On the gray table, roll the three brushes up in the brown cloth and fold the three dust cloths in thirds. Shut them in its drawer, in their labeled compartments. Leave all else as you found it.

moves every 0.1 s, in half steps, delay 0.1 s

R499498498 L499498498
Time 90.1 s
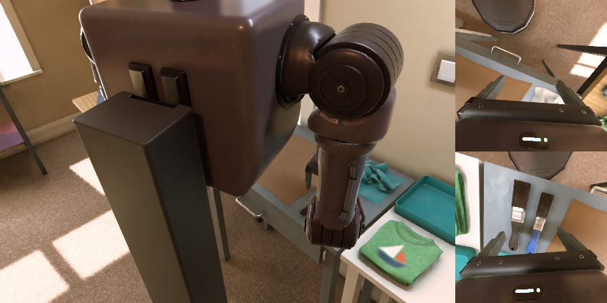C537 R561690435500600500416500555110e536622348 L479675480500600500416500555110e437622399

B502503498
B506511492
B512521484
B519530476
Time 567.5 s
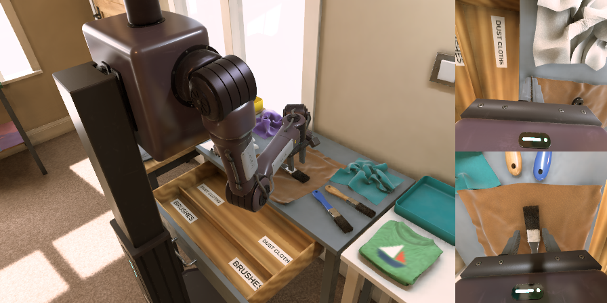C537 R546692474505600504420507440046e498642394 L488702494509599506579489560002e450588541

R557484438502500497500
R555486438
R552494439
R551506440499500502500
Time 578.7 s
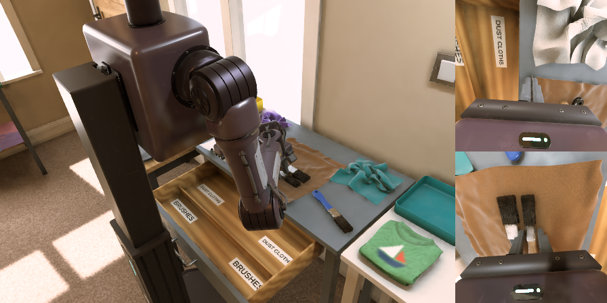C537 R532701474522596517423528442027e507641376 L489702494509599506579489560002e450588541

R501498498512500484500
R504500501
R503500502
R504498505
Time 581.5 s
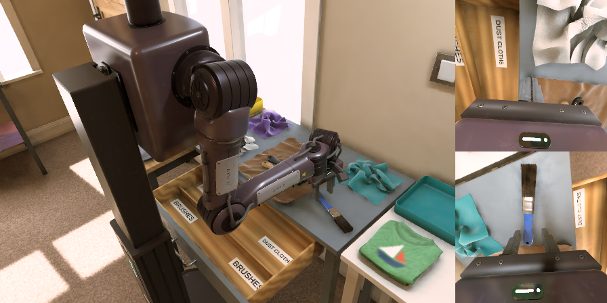C537 R559692434506600505410507457044e482642380 L489702494509599506579489560002e450588541

R534510443496510505500
R520504465498506503500
hold
hold
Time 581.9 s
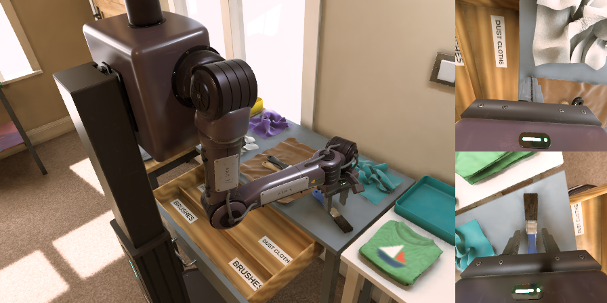C537 R565694424502600502407503462044e483642384 L489702494509599506579489560002e450588541

hold
R501512498
R502524497499500502500
R501526496498500503500
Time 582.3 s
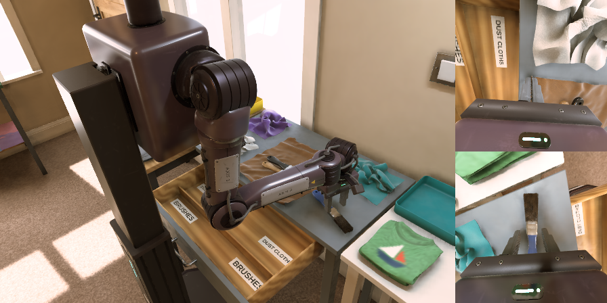C537 R565696424502600502407503462044e484642384 L489702494509599506579489560002e450588541

R500526497
R500526497499500502500
R500524497
R500514497
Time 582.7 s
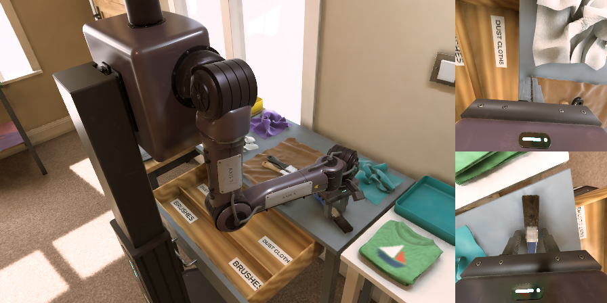C537 R566703424500600500407501462044e486643382 L489702494509599506579489560002e450588541

hold
R498498499
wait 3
R499498502
hold
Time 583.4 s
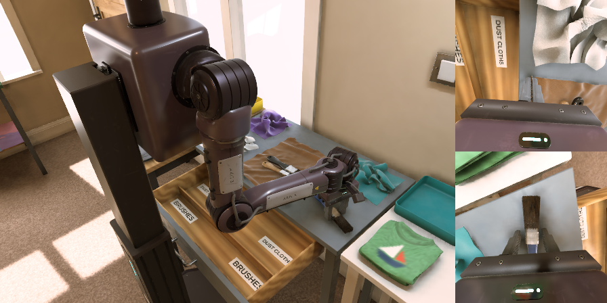C537 R566703424501600500407501462044e486643382 L489702494509599506579489560002e450588541

hold
hold
R498500499499500502497
hold
hold
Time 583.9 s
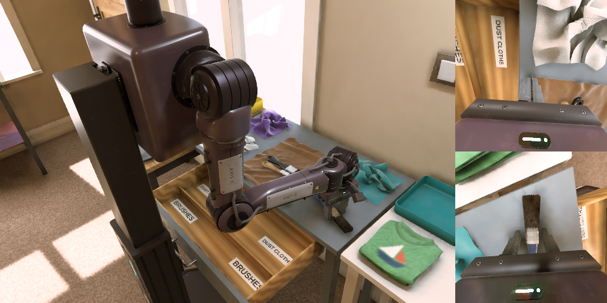C537 R566703424500600500407500462044e487643382 L489702494509599506579489560002e450588541

R498498499501500498497
hold
R498498499500500500497
hold
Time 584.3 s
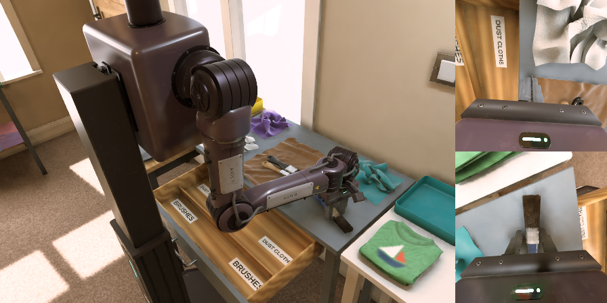C537 R566703424500600500407500462035e487643382 L489702494509599506579489560002e450588541

R498500499500500500497
R498500499
R498500499500500500497
hold
